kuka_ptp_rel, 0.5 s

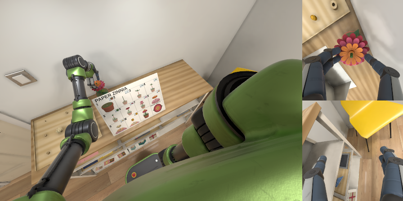R joints 97 -18 93 78 -70 33, 201 -598 800, 37 -68 -63, -92 -20 -33, 126, tips 0 -75 146, 12 74 147, -12 74 147. L joints -13 43 71 11 -76 162, 740 44 1043, 1 2 -100, 85 -53 0, 58, tips 0 38 146, 12 -37 147, -12 -37 147. Torso joints 668. Base. Camera 94 -34 1659, 46 -25 -85, -48 -88 0

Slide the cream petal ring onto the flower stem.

L: PTP_REL {A1 0.01, A2 0.16, A3 0.40, A4 -0.02, A5 -0.55, A6 0.11}
L: GRIP(67.7)
L: SET_index({index_x 0.0, index_y -1.4, index_z 0.0})
L: SET_middle({middle_x 0.0, middle_y -1.4, middle_z 0.0})
